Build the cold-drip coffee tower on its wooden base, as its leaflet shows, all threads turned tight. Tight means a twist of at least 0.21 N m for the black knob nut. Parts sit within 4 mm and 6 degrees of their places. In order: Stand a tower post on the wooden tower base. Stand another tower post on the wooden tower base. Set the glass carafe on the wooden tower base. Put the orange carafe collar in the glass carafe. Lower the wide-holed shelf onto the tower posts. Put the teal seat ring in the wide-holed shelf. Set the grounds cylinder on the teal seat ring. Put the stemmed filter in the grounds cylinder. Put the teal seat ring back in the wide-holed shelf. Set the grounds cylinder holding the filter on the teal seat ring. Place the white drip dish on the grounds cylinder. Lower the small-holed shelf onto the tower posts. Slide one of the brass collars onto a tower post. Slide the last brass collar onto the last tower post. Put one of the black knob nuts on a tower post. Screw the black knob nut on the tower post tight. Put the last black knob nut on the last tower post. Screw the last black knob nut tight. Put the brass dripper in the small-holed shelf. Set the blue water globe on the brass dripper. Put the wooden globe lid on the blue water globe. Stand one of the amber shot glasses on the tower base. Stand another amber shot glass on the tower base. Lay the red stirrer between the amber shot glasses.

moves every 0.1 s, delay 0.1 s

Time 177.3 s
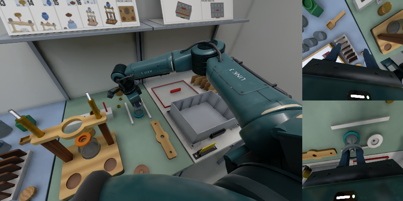C543 R484609354524596512454500589019e541534332 L381581290508598519594500465068e368531205 E477542

R500500500500500500540
R500500500500500500540
R500500500500500500540
R500500500500500500540
R500500500500500500540
R500500500500500500540
R500499500500500500540
R500499500500500500540
R500499500500500500540
R500500500500500500540
R500500500500500500540
R500500500500500500540
R500500500500500500540
R500500500500500500540
R500500500500500500540
R500500500500500500540
R500500499500500500540
R499499499500500500540
R500499500500500500540e498497500
R500499500500500500540e498497500
R500500500500500500540e498499500
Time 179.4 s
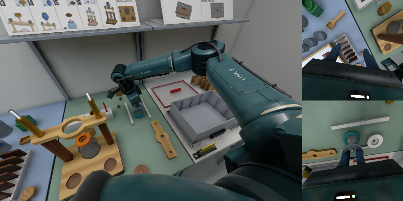C543 R484609354524596512454500589019e541534332 L381581290508598519594500465068e368531205 E477542

R500501500500500500540e498500500
R500500500500500500540
R500499500500500500540
R500499500500500500540
R500500500500500500540
R500500500500500500540
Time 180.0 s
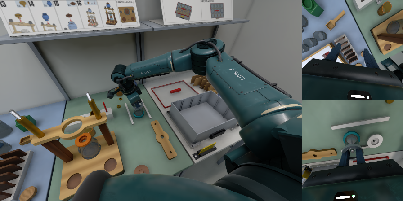C543 R484609354524596512454500589019e540534332 L381581290508598519594500465068e368531205 E477542

R500500500500500500540
R500500500500500500540
R500498500500500500540
R500495500500500500540
R500491500500500500540
R500489500500500500540
R500489500500500500540
R499489500500500500540
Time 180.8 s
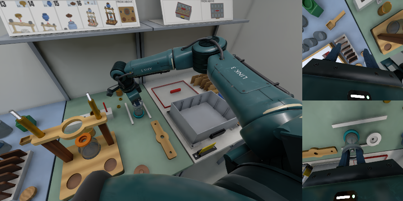C543 R484604354524596512454500589019e541532332 L381581290508598519594500465068e368531205 E477542

R494491496499500500540
R489493492499500500540
R481496485500500499540
R473498480500500499540
R467500476500500500540
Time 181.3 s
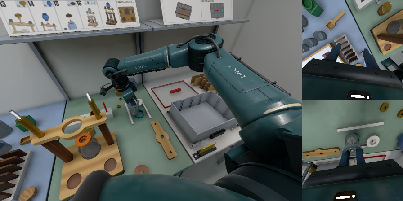C543 R476602348525596512454501589019e534531330 L381581290508598519594500465068e368531205 E477542

R466502475500500501540
R471506479500500500540
R479509485500500500540
R488510491500500500540
R495511496500500501540
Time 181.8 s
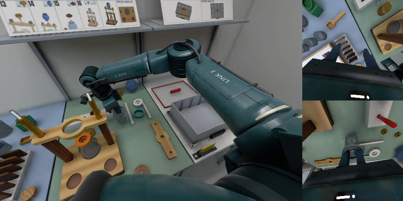C543 R463606338525596511454501589019e521534327 L381581290508598519594500465068e368531205 E477542

R498510499500500501540
R500508500500500500540
R500505500500500500540
R500503500500500500540
R500501500500500500540
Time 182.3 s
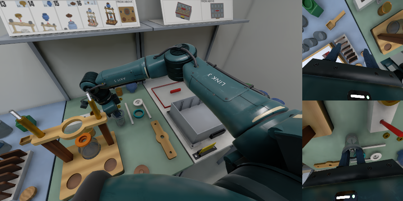C543 R462609338524596511454501589019e521536327 L381581290508598519594500465068e368531205 E477542

R500500500500500500540
R500499500500500500540
R500499500500500500540
R500499500500500500540
R500500500500500500540
R500500500500500500540
R500500500500500500540
R500500500500500500540
R500500500500500500540
R500499500500500500540
R500499500500500500540
R500499500500500500540
R500500500500500500540
R500500500500500500540
R500500500500500500540
R500500500500500500540
R500500500500500500540
R500500500500500500540
R500500500500500500540
R500500500500500500540
R500499500500500500540
R500499500500500500540
R500499500500500500540
R500500500500500500540
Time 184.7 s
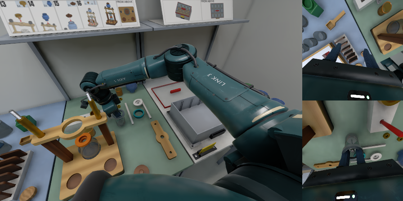C543 R462609338524596511454501589019e521536327 L381581290508598519594500465068e368531205 E477542

R500500500500500500540
R500500500500500500540
R500500499500500500540
R500500499500500500540
R500500500500500500540
R500500500500500500540
R500500500500500500540
R500499500500500500540
R500499500500500500540
R500499500500500500540
R500500500500500500540
R500500500500500500540
R500500500500500500540
R500500500500500500540
R500500500500500500540
R500500500500500500540
R500500500500500500540
R500500500500500500540
R500501500500500500540
R500502500500500500540
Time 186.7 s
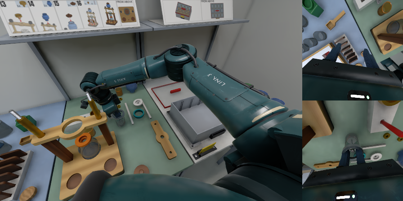C543 R462609338524596511454501589019e521536327 L381581290508598519594500465068e368531205 E477542

R500502500500500500540
R500502500500500500540
R500502500500500500540
R500502500500500500540
R500502500500500500540
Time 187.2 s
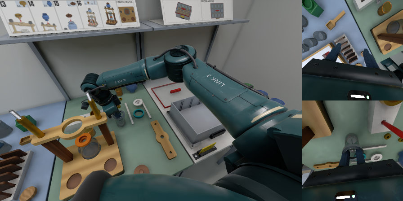C543 R462610338524596511454501589019e521537327 L381581290508598519594500465068e368531205 E477542

R500503500500500500540
R500500500500500500540
R500500500500500500540
R500500500500500500540
R500500500500500500540
R500500500500500500540
R500500500500500500540
R500500500500500500540
R500500500500500500540
R500500500500500500540
R500500500500500500540
R500500500500500500540
R500500500500500500540
R500500500500500500494
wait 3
